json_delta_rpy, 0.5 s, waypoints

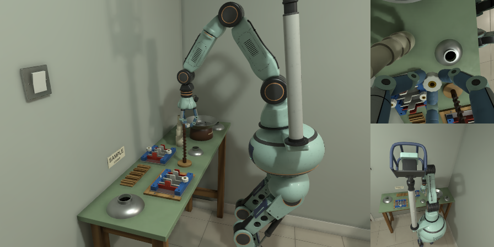R 384 -53 150, -1 0 -100, -59 80 1, 22, tips 0 -19 146, 17 9 146, -16 9 146. Base. Camera 126 1280 634, 19 -92 -33, -98 -19 -2

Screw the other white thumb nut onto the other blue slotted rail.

{"arm": {"position": {"x": 37.3, "y": 137.8, "z": -18.9}, "rotation": {"roll": 0.4, "pitch": 0.3, "yaw": 33.4}, "grip": 0.05, "thumb": {"thumb_x": 0.0, "thumb_y": 10.3, "thumb_z": -4.5}, "index": {"index_x": -13.4, "index_y": -7.7, "index_z": -6.8}, "middle": {"middle_x": 11.4, "middle_y": -6.8, "middle_z": -5.6}}, "base": {"forward": -0.6, "left": -0.2, "turn_left": 0.0}}
